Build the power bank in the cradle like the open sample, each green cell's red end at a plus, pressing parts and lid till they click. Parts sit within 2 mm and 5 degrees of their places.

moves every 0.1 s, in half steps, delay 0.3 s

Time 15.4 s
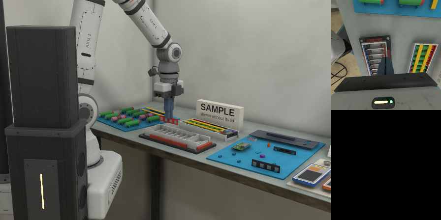C515 R501596591501600500565499576002e447476545

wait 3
R498508499
R500516497
R501518498
R500516500
R499510502
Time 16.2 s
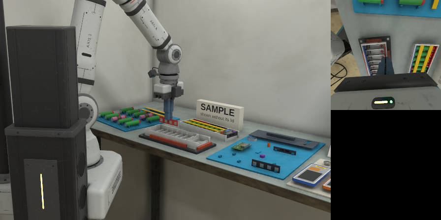C515 R501598591500600501565499576002e448477546

R499506504
R500508503
R500510500
R500512500
R500512500
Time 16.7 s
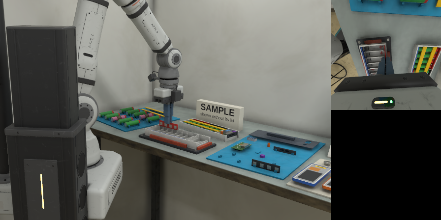C515 R501601591500600501565499576002e450477548

R500508500
hold
hold
R500500500500500500510
R500500500500500500508
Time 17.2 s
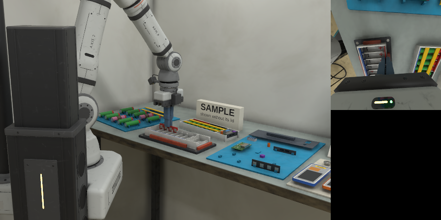C515 R501603591500600501565499576002e451478549

hold
hold
hold
hold
hold
hold
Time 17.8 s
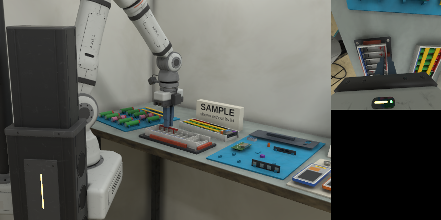C515 R501603591500600501565499576009e451478549

R500488500
R503476497
R509472487
R521474476500500500507
R537484458500498500500
R551494441
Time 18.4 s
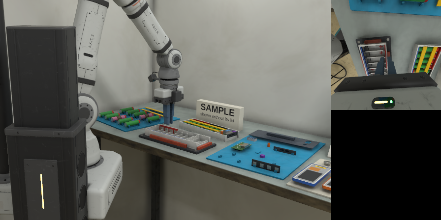C515 R501599590500600501565499576009e449477547

R566498425
R574498413
R579498407498498499500
R579498407
R580498408497498500500
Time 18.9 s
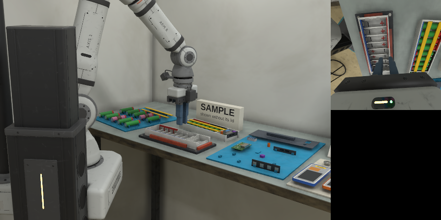C515 R517597573500600501564499577016e453477542

R580498408
R579500407498498499500
R579498407498498499500
R580498408498498499500
R580500408498498499500
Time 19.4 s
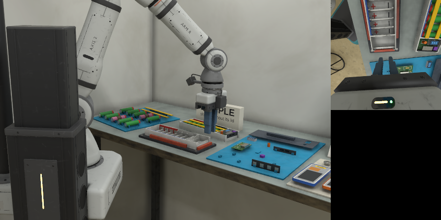C515 R538596548500600501563499578016e466481537

R579500407
R579498410498498499500
R570498420
R558498434497498500500
R541500453
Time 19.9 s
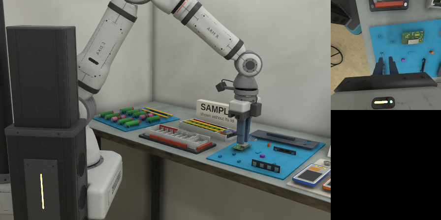C515 R560596523500600501562499579016e481488528

R525500471
R511500488
hold
R502500501
hold
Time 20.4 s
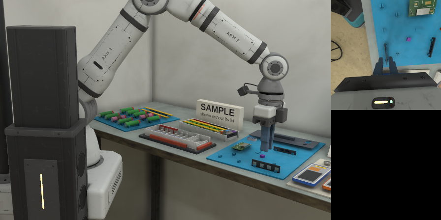C515 R569596511500600500561500579016e489493523

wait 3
R500510500
R500522500
R500536500
R500542500
R500536500
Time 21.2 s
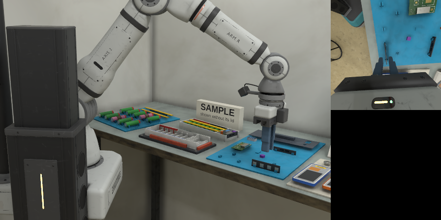C515 R570597511500600500561500579016e490494523

R500524500
hold
R500504500
hold
R500500500500500500484
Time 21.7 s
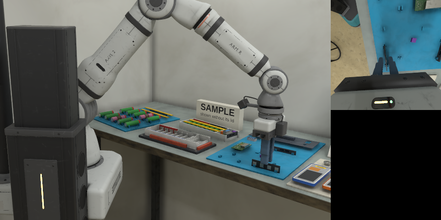C515 R570606511500600500561500579016e493496523

hold
hold
hold
hold
hold
hold
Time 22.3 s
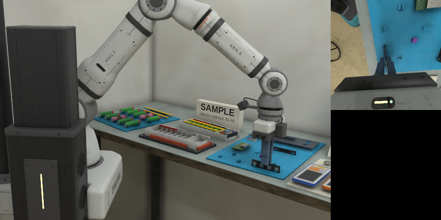C515 R570606511500600500561500579003e493496523

hold
R500488500
R499476502
R491470511
R482468524
R467476540500502500500
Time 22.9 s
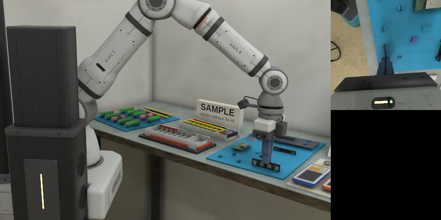C515 R570603511500600500561500579002e492495523

R454488558
R443494575
R433492585502502501500
R427492590
R427492590500502500500
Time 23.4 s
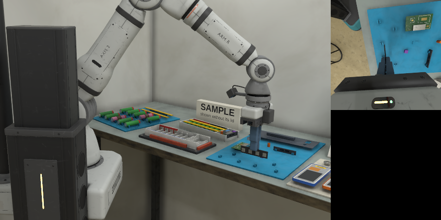C515 R559598524500600499562500579002e482488529

R428492591500502500500
R428492591502502501500
R428492591502502501500
R428492591502502501500
R429492590502502501500
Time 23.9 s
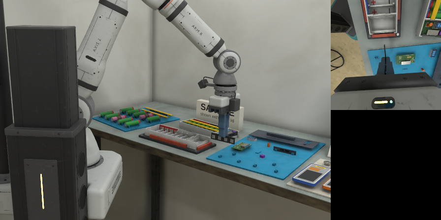C515 R539596549500600499563500578002e467481537

R433492582502502501500
R445494569
R460496552502502501500
R477504533
R488512516
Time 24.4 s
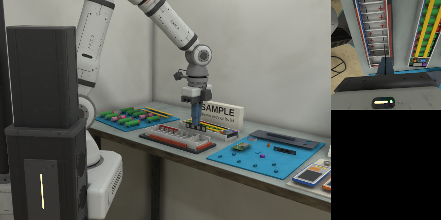C515 R521594572500600500564500576002e455478542

R496510507
hold
hold
hold
hold
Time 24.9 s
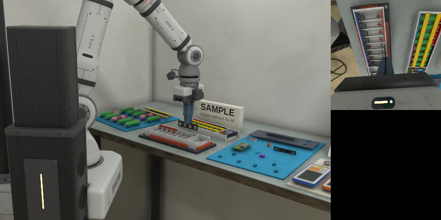C515 R518596576500600500565500576002e454478544

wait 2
R500508500
R500516500
R500520500
R498516499
R500510500
R503506500
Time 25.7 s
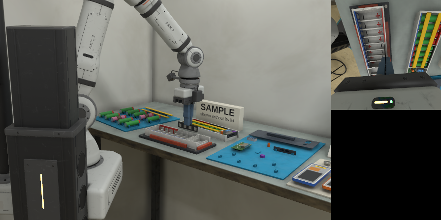C515 R518598576500600500565500576002e456478545

R503508500
R500510500
R500512500
R500512500
R500508500
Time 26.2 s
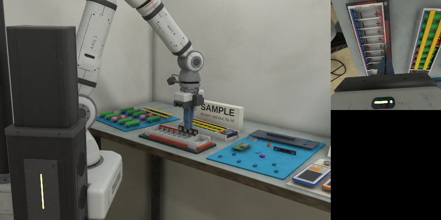C515 R518601576500600500565500576002e458479546

hold
hold
R500500500500500500510
R500500500500500500508
hold
hold
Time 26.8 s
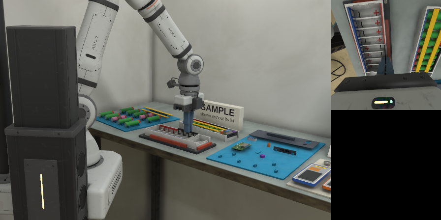C515 R518603576500600500565500576002e459479546

hold
hold
hold
hold
R500486500
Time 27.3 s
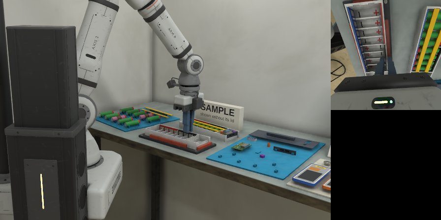C515 R518603576500600500565500576009e459479546

R503474500
R515472495
R530476487500500500507
R555486477
R577496469500498500500
R598502461
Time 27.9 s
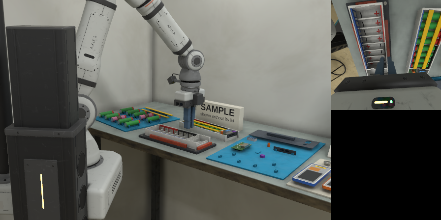C515 R520599576500600500565500576009e458479545

R608502456498498499500
R613500453498498499500
R615500454498496499500
R615500454
R615500454
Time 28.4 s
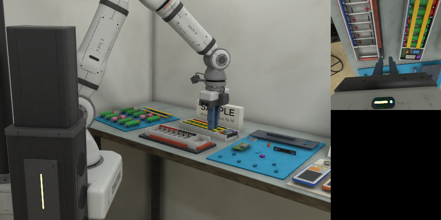C515 R544597566500600500564500577016e475485544

R615502454501498498500
R613502456
R602502459498498499500
R586500466498498499500
R558500476
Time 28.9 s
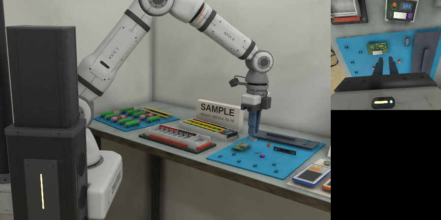C515 R576598553499600501562500579016e496499540

R536500486
R517500493
hold
hold
hold
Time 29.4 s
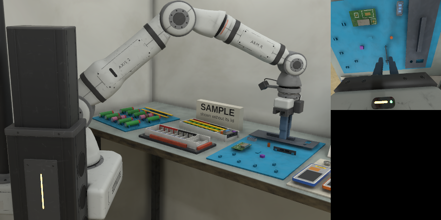C515 R593598546500600500561500579016e506509538

hold
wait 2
R500510500
R499522502
R499536502
R499542502
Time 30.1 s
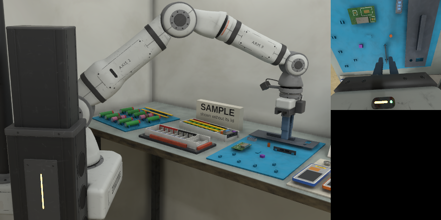C515 R593598546500600500561500579016e506509538

R500536500
R502524501
R500512500
hold
hold
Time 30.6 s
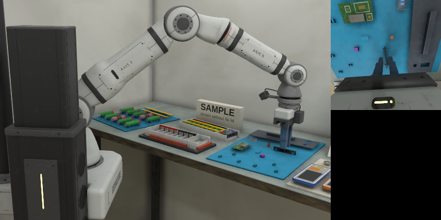C515 R593607546500600500561500579016e508512539

R500500500500500500484
hold
hold
hold
hold
hold
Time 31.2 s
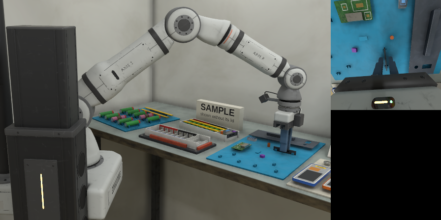C515 R593608546500600500561500579009e509512539

hold
hold
R500486500
R497470500
R485450502500510500500
R469438505500524500500
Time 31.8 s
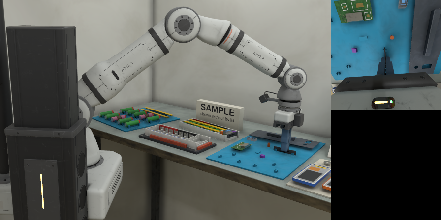C515 R593607546500600500561500579002e508511539

R441454510500542500500
R414478513500560500500
R393492516500576500500
R381496518500586500500
R375498518500590500500
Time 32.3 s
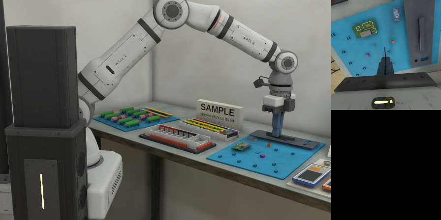C515 R581596548500600500582500557002e496499539

R375498518502590501500
R377498520500590503500
R381500518500588503500
R399500515502574501500
R421500511502556501500
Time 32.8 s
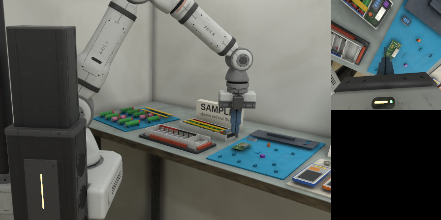C515 R547596553501600500597499477002e472483539

R451508508500536503500
R475514505499518502500
R492510503499508502500
R499502502
hold
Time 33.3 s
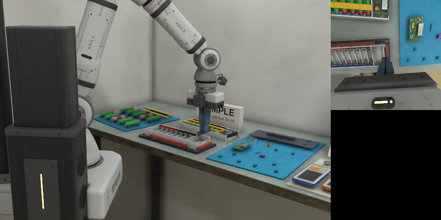C515 R529597556500600500576500435002e460479539

hold
hold
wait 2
R500508500493500505500
R498516499488500511500
R500518500488500511500
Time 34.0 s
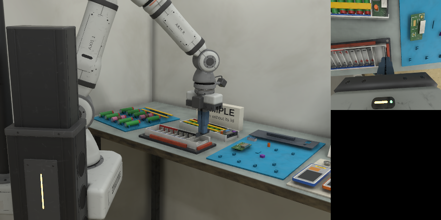C515 R529598556500600500576500435002e460479539

R500516500
R500510503497502503500
R502504504500500500500
R503504503508500491500
R500506497515500486500
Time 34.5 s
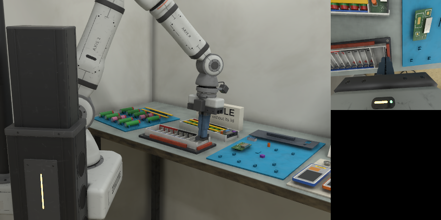C515 R528602556493599492575500434002e466481542

R500514497512500489500
R500520497
R498514499
hold
hold
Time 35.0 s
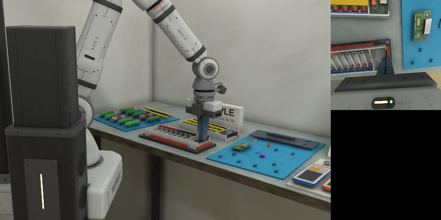C515 R529605556500600500575500434002e465480540

R500502500
hold
hold
R500506500
R500510500
R500514500
R500518500
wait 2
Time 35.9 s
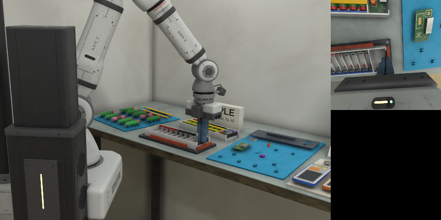C515 R529605556501600500575499434002e465480540

hold
R500512500
R500508500
R500504500
R500502500500500500511
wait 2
R500500500
hold
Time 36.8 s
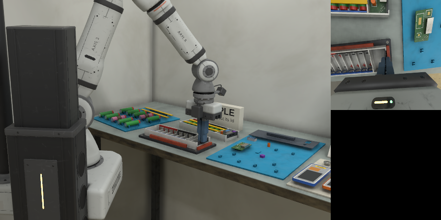C515 R529605556501600500575500434005e465481540

hold
R500486500
R503472500500502500500
R511460499500516500500
R527458497500534500532
R544474496502556501500
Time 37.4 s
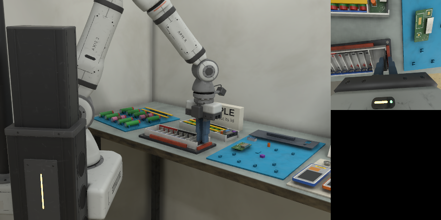C515 R529603556501600500575500434013e463480540

R558492495502572501500
R566502494499584502500
R569502494499590502500
R572500494500592500500
R570500492498592499500
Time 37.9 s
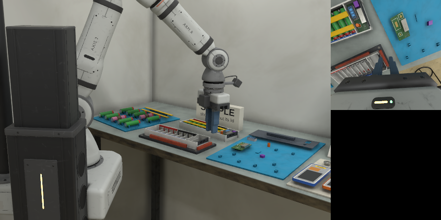C515 R539596555500600500536501407027e469482539

R563502494498584499500
R554502496501570498500
R538500496501548498500
R521500497498530499500
R510500501498514499500
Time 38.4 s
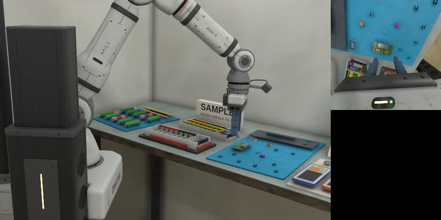C515 R558597553499600500456500410045e482489540

R504500501
hold
hold
hold
hold
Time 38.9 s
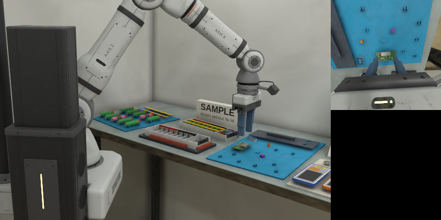C515 R562597553500600500439500421045e484490540

hold
R500510500
R500522500
R500536500
R498542499
R498538499
R500526500
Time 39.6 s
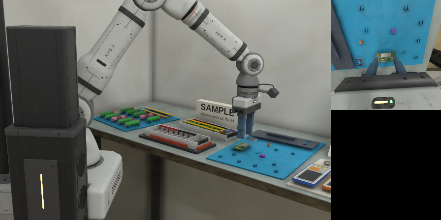C515 R562601553500600500439500421045e486491540

R499512502
hold
hold
R500500500500500500465
hold
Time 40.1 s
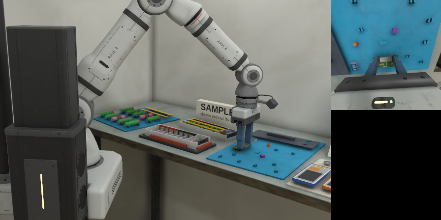C515 R562607553500600500439500421045e488493541

hold
hold
hold
hold
hold
hold
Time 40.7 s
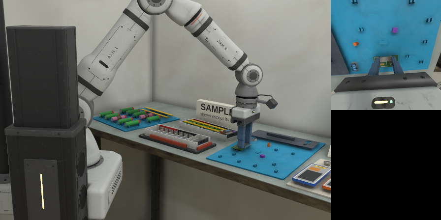C515 R562607553500600500439500421033e488493541

R500486500
R498474499
R485470502500502500500
R466472505
R440478508500502500500
R417484513500504500500
R398486517502504501500
